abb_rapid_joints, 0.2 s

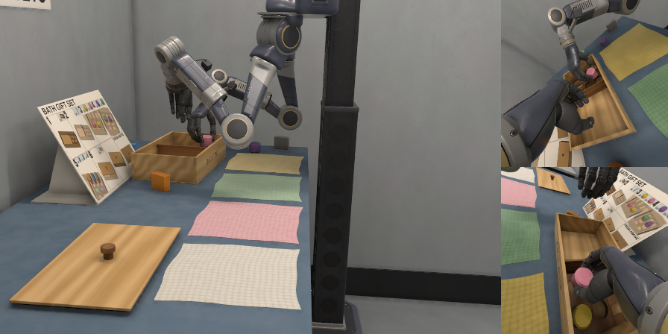R joints 14 -3 -18 115 36 -92 -34, 336 -53 96, -19 19 -96, 63 78 3, 38, tips 15 20 124, 21 72 125, 4 74 125, -12 67 121, -27 69 110. L joints 41 33 -41 109 68 -115 -53, 372 141 202, 0 0 -100, 1 100 0, 30, tips 15 -24 124, 21 -69 125, 4 -69 125, -12 -70 121, -27 -72 109. Torso joints 635. Base. Camera 34 1750 475, 8 -96 -26, -100 -8 2
T_ROB_R: MoveAbsJ [13.8,-3.3,-18.1,115.0,36.0,-91.6,-34.4], vmax, fine, tool0;
T_ROB_R: g_MoveTo 38.1;
T_ROB_R: Set_thumb [15.4,20.0,124.0];
T_ROB_R: Set_index [21.1,72.5,125.5];
T_ROB_R: Set_middle [3.7,73.8,124.7];
T_ROB_R: Set_ring [-12.0,67.1,121.5];
T_ROB_R: Set_little [-27.2,68.5,109.5];
T_ROB_L: MoveAbsJ [40.6,32.7,-40.5,109.5,68.2,-115.1,-53.0], vmax, fine, tool0;
T_ROB_L: g_MoveTo 29.8;
T_ROB_L: Set_thumb [15.1,-24.4,124.3];
T_ROB_L: Set_index [21.1,-69.4,125.0];
T_ROB_L: Set_middle [4.2,-69.0,124.9];
T_ROB_L: Set_ring [-12.3,-70.0,121.4];
T_ROB_L: Set_little [-27.4,-71.5,109.4];
Set_torso [635.4];
Set_base [0.0,0.0,0.0];

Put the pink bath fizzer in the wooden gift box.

T_ROB_R: MoveAbsJ [13.9,-4.2,-17.9,114.4,35.6,-90.3,-35.1], vmax, fine, tool0;
T_ROB_R: g_MoveTo 23.4;
T_ROB_R: Set_thumb [17.1,36.6,120.3];
T_ROB_R: Set_index [20.4,59.7,122.5];
T_ROB_R: Set_middle [4.0,69.6,123.8];
T_ROB_R: Set_ring [-12.1,67.5,121.5];
T_ROB_R: Set_little [-27.2,68.4,109.5];
T_ROB_L: Set_thumb [15.0,-24.5,124.3];
T_ROB_L: Set_middle [4.2,-68.7,125.0];
T_ROB_L: Set_ring [-12.4,-69.3,121.4];
T_ROB_L: Set_little [-27.5,-72.3,109.4];
